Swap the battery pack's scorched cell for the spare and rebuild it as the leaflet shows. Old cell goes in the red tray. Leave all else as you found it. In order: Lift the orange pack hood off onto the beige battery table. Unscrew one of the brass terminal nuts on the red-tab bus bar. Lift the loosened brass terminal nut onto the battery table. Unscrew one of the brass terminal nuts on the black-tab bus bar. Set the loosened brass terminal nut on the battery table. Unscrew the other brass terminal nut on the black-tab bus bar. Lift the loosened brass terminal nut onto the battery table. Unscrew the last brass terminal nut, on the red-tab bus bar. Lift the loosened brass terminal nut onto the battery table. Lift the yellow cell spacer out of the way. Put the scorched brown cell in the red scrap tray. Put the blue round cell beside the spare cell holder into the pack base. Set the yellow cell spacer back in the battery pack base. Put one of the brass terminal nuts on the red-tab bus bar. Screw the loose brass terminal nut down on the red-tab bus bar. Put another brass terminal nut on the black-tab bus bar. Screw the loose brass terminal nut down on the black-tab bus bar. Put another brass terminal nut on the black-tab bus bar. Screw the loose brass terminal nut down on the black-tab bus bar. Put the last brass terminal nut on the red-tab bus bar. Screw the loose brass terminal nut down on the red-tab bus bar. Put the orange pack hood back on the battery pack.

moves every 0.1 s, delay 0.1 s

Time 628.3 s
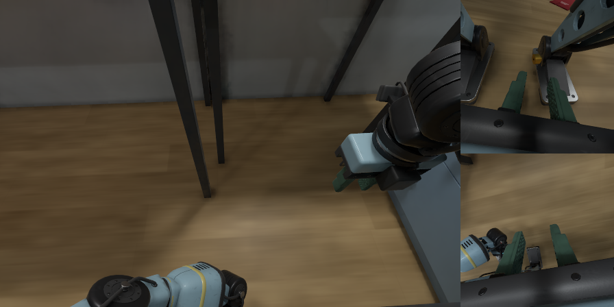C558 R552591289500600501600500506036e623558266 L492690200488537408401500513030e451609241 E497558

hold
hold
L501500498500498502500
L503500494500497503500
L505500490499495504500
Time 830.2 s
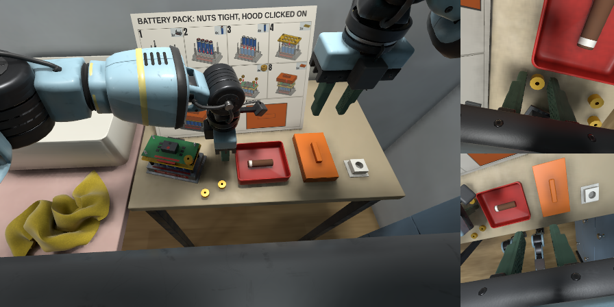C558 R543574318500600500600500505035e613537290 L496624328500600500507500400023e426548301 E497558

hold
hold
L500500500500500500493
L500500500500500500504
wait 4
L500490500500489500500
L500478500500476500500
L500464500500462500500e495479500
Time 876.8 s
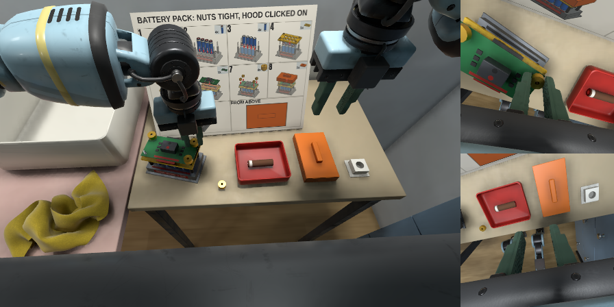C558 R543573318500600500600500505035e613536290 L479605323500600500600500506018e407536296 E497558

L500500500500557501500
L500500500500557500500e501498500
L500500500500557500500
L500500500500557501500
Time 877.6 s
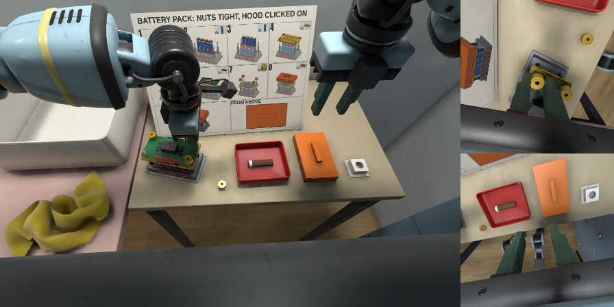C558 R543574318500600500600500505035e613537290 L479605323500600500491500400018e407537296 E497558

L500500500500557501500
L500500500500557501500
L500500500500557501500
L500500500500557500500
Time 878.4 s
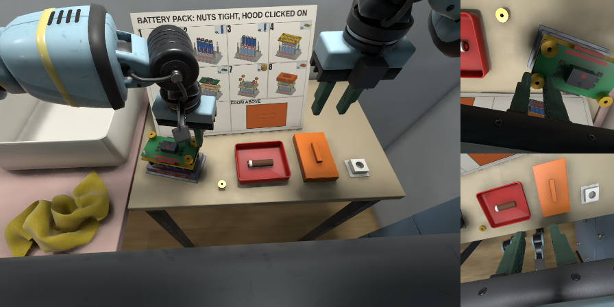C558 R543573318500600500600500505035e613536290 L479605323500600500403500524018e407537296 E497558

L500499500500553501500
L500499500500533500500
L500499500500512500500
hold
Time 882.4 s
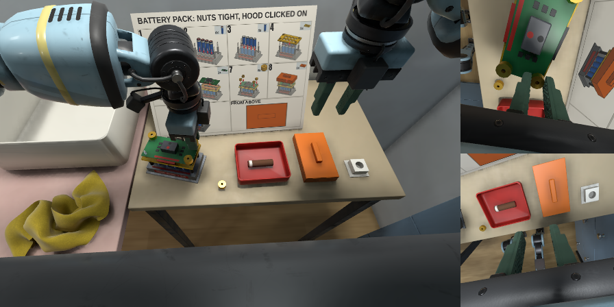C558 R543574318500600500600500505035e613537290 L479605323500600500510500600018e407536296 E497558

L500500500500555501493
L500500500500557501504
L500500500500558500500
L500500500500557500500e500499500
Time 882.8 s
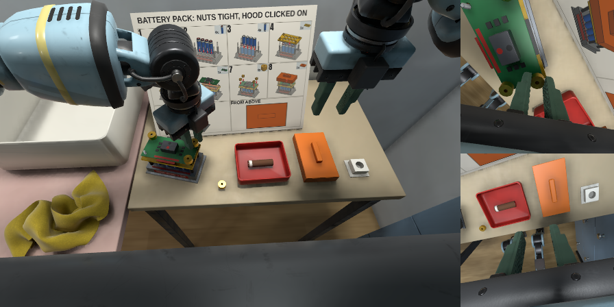C558 R543573318500600500600500505035e613536290 L479605323500600500576500565018e407536296 E497558

L500500500500557501500
L500500500500557501500
L500500500500557501500
L500500500500557500500
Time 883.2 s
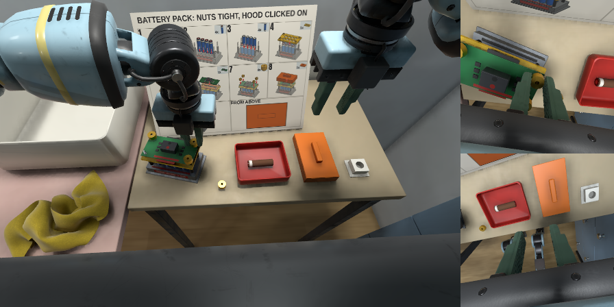C558 R543573318500600500600500505035e613536290 L479605323500600500599500485018e407536296 E497558

L500500500500557500500e500499500
L500500500500557501500
L500500500500557501500
L500500500500557500500
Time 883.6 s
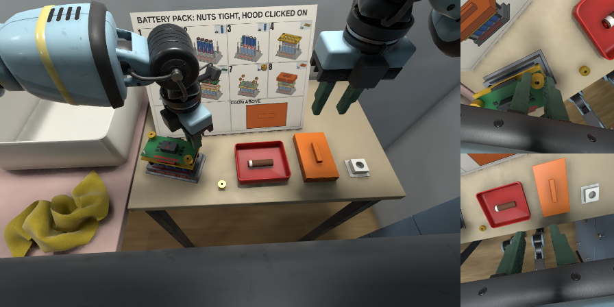C558 R543573318500600500600500505035e613536290 L479605323500600500553500415018e407536296 E497558

L500500500500558500500
L499500500500557500500e501497500
L500500500500557501500
L500500500500557501500
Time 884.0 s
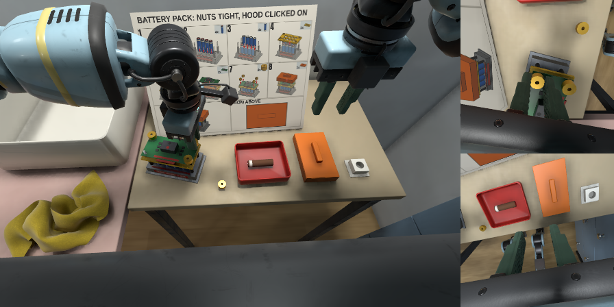C558 R543573318500600500600500505035e613536290 L479605323500600500470500405018e407537296 E497558

L500500500500557500500
L500499500500557500500
L500499500500557501500
L500499500500557501500e500498500
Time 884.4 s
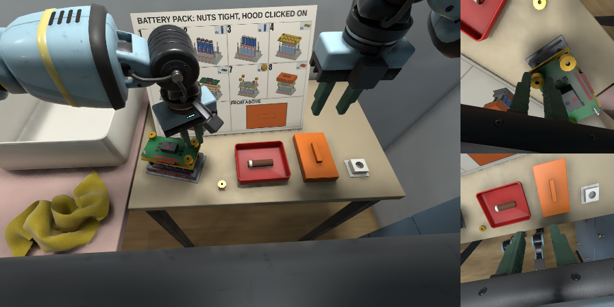C558 R543573318500600500600500505035e613537290 L479605323500600500408500460018e407538296 E497558

L500499500500557501500
L500499500500558500500
L500499500500557500500
L500499500500553501500e500498500
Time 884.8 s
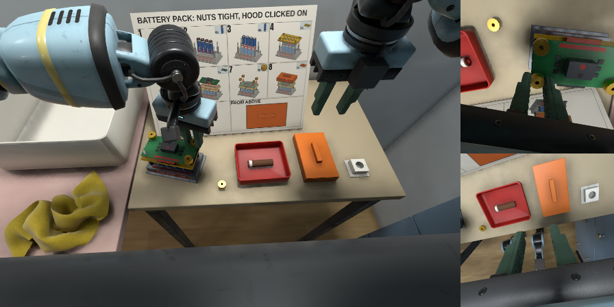C558 R543573318500600500600500505035e613536290 L479605323500600500410500544018e406538296 E497558

L500499500500533501500
L500499500500512500500
hold
hold
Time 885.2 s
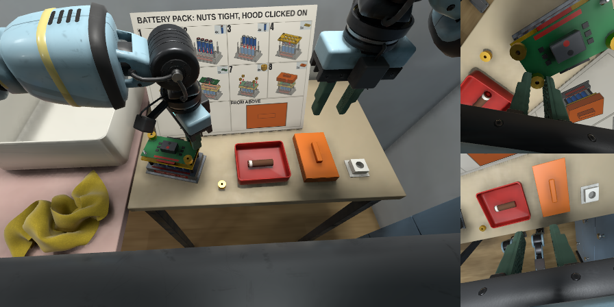C558 R543573318500600500600500505035e613536290 L479605323500600500443500582018e407537296 E497558

L500499500500476500514
L500499500500452500511
L500500500500443500500
L500501500500443500500e500498500
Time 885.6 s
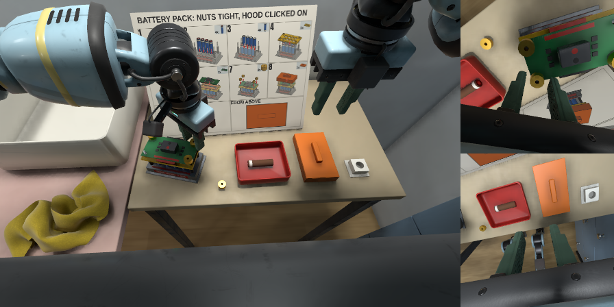C558 R543573318500600500600500505035e613536290 L479605323500600500419500558030e407538296 E497558

L500501500500443499500
L500500500500442499500
L500500500500443500500e501497500
L500500500500443500500
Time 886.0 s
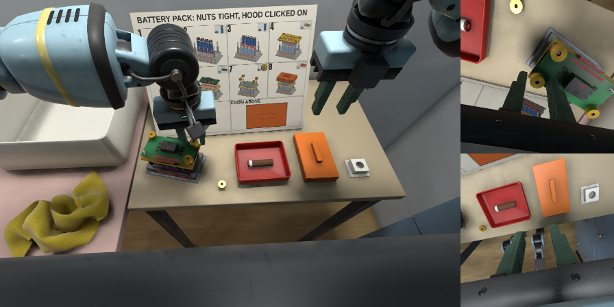C558 R543573318500600500600500505035e613536290 L479605323500600500403500476029e406537296 E497558

L500500500500443499500
L499501500500442499500
L500500500500442500500
L500500500500443500500e500497500
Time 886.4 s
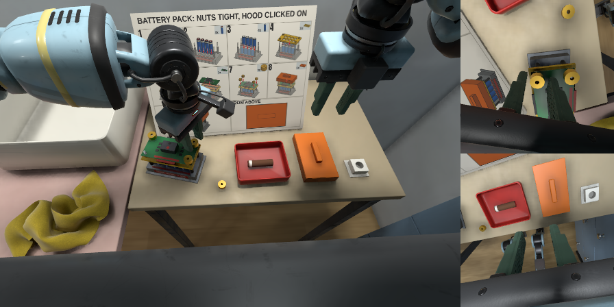C558 R543574318500600500600500505035e613537290 L479605323500600500456500410029e406537296 E497558

L500500500500443500500
L500499500500443499500
L500500500500443499500
L500500500500443500500e501496500
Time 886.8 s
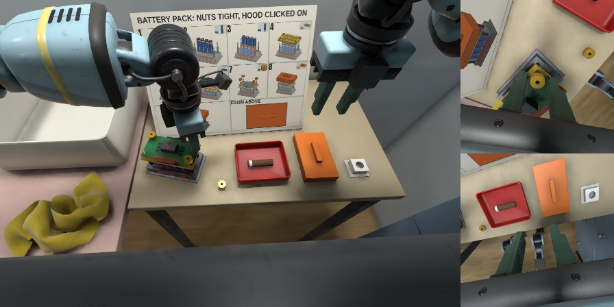C558 R543573318500600500600500505035e613536290 L479605323500600500539500408029e407537296 E497558

L500500500500443500500
L501500500500443500500
L500501499500442500500
L500500500500442499500
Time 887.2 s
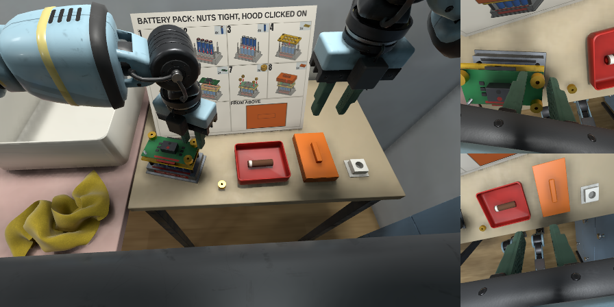C558 R543574318500600500600500505035e613537290 L479605323500600500595500470029e407536296 E497558

L500500500500443499500e500497500
L500500500500443500500
L500500500500443500500
L500500500500443500500
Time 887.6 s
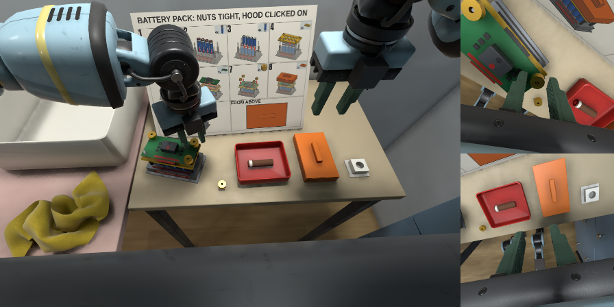C558 R543573318500600500600500505035e613536290 L479605323500600500584500554029e407535296 E497558

L500500500500443500500e501497500
L500500500500447499484
L500499500500468499500
L500500500500494500500
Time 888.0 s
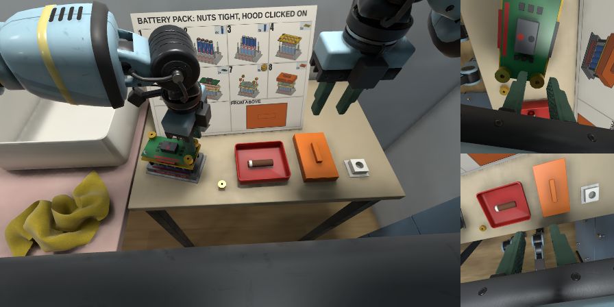C558 R543573318500600500600500505035e613537290 L479605323500600500517500599028e407535296 E497558

L500500500500524501500
L500500500500546501500
L500500500500556500493
L500500500500557500504e500499500
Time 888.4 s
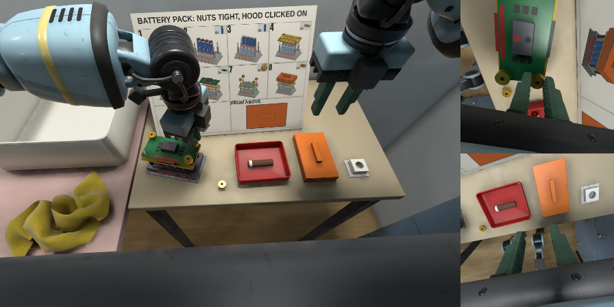C558 R543574318500600500600500505035e613537290 L479605323500600500542500591018e407536296 E497558

L500500500500557501500
L500500500500557501500
L500500500500557500500
L500500499500557500500
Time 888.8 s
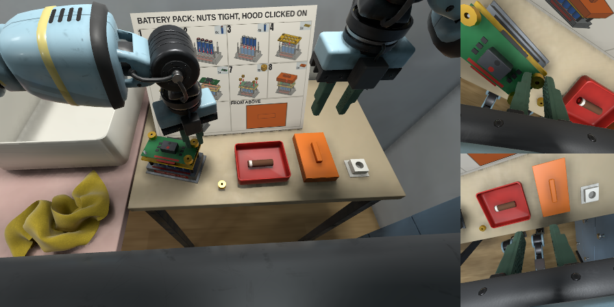C558 R543573318500600500600500505035e613537290 L479605323500600500596500527018e407536296 E497558

L500500499500557501500e500498500
L500500500500557501500
L500500500500557501500
L500500500500557501500
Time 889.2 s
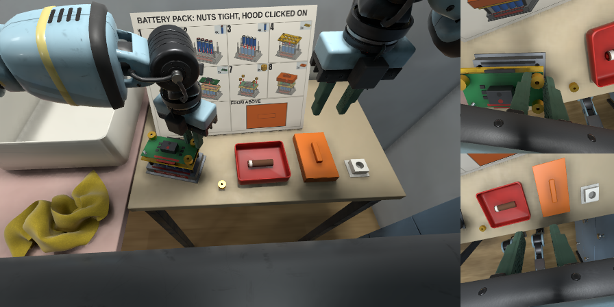C558 R543573318500600500600500505035e613536290 L479605323500600500583500445018e407536296 E497558

L499499500500557500500
L499499500500557500500e500498500
L499499500500557501500
L499499500500557501500
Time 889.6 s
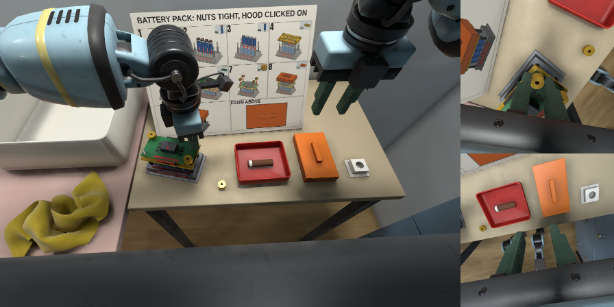C558 R543573318500600500600500505035e613536290 L479605323501600500513500401018e406537296 E497558

L499499500500557501500
L499499500500557501500
L499499500500557501500e501497500
L500499500500557501500
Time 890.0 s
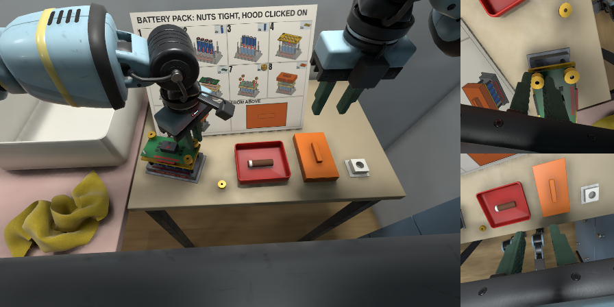C558 R543573318500600500600500505035e613536290 L479605323500600500433500426018e406538296 E497558

L500499500500557501500
L500499500500557500500
L500499500500558500500
L500499500500557501500e500498500
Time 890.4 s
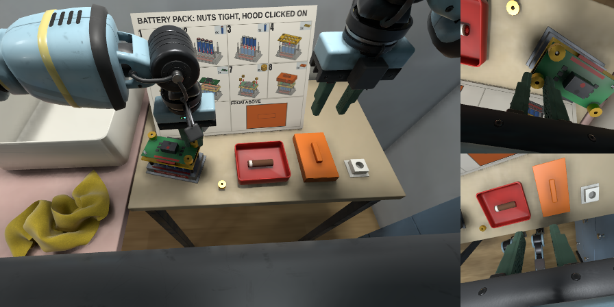C558 R543574318500600500600500505035e613537290 L479605323500600500400500502018e407538296 E497558

L500499500500557501500
L500499500500553501500
L500499500500533500500
L500499500500512500500
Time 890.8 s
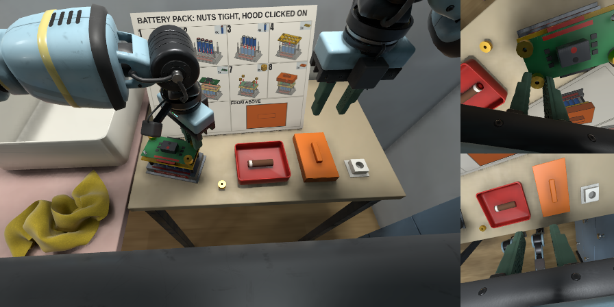C558 R543573318500600500600500505035e613536290 L479605323500600500435500576018e407538296 E497558

hold
hold
L500499500500476500514e500496500
L500499500500452500511
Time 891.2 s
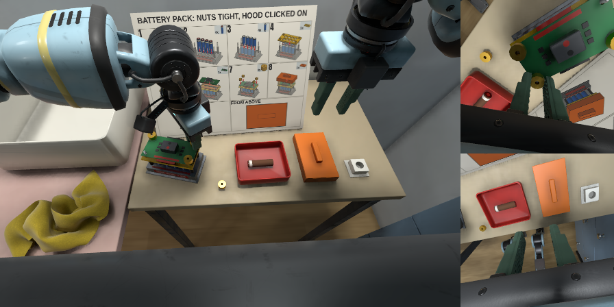C558 R543573318500600500600500505035e613536290 L479605323500600500443500582018e407538296 E497558

L500499500500443500500
L500500500500443499500
L500501500500443499500e498498499
L500501500500443500500
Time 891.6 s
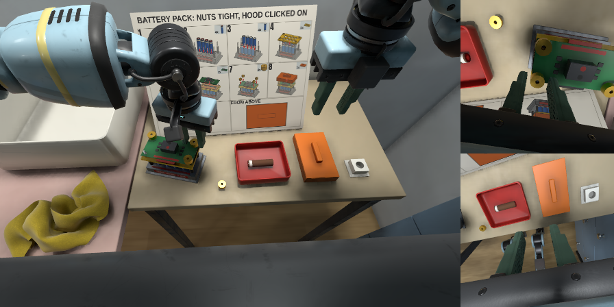C558 R543573318500600500600500505035e613536290 L479605323500600500402500518029e406538296 E497558

L500500500500443500500
L500500500500443500500
L500500500500442499500
L500500500500442499500e500497500
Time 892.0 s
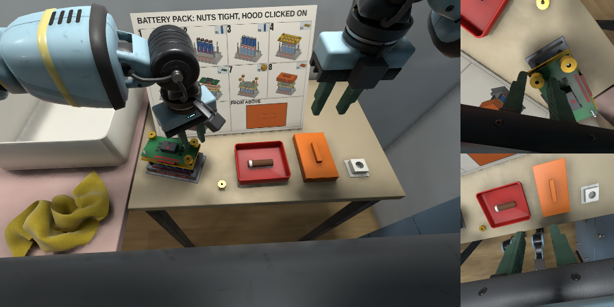C558 R543573318500600500600500505035e613537290 L479605323500600500422500438029e407537296 E497558

L500500500500443500500
L500500500500443500500
L500500500500443499500
L500500500500443499500
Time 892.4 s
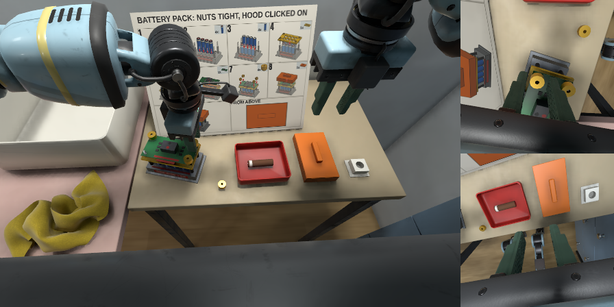C558 R543573318500600500600500505035e613536290 L479605323500600500497500400029e407537296 E497558

L500500500500443500500e501497500
L500500500500443500500
L500500500500442500500
L500501500500442500500
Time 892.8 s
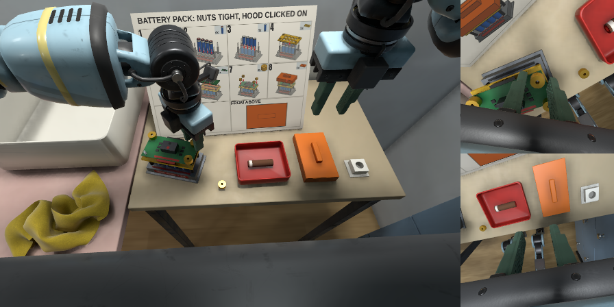C558 R543573318500600500600500505035e613537290 L479605323500600500574500433029e407537296 E497558

L500500500500443500500e500497500
L500500500500443499500
L500499500500443499500
L500500500500443500500
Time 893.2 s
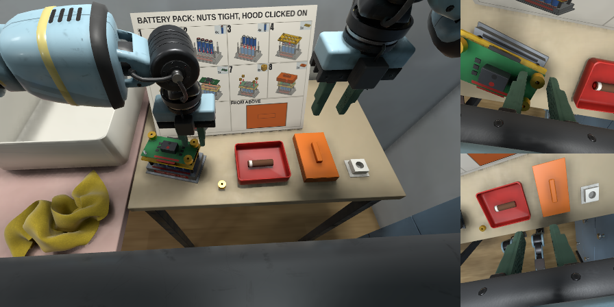C558 R543573318500600500600500505035e613536290 L479605323500600500599500513029e407536296 E497558

L500500500500442500500e503497501
L500500500500442500500
L500500500500443500500
L500500499500447499481
